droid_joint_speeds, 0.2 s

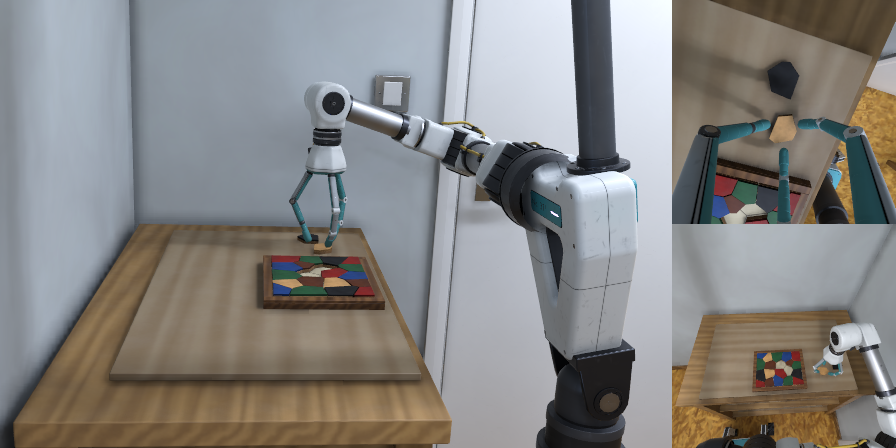R joints 128 97 -100 107 -88 108 25, 391 -497 43, 0 0 -100, -97 25 0, 48, tips 0 -30 200, 27 16 200, -26 15 199. Torso joints 214. Base. Camera 550 1040 476, -12 -96 -25, -99 11 4

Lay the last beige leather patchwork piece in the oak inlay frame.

[-0.04, 0.03, -0.02, 0.03, -0.02, -0.05, 0.00, 0.72, 0.000, 0.000, 0.000, 0.000, 0.000, 0.000, 0.000, 0.000, 0.000, 0.000, 0.000, 0.000, 0.00]
